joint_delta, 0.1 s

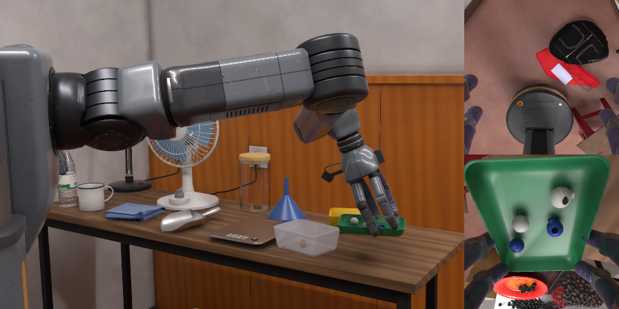R joints 54 107 -72 98 75 -80 23, 366 -828 105, -17 -37 -91, 90 -43 0, 102, tips 22 -63 176, 22 59 176, -22 53 176, -22 -54 176. L joints 80 23 -65 80 -103 109 -37, 616 -2 219, 0 0 -100, 0 -100 0, 151, tips 22 88 176, 22 -88 176, -22 -88 176, -22 88 176. Torso joints 548. Camera -893 -267 464, 98 -16 -15, -17 -99 -2

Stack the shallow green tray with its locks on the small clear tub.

R503508515530490510439486t500511500i500483499m500484499r500517499
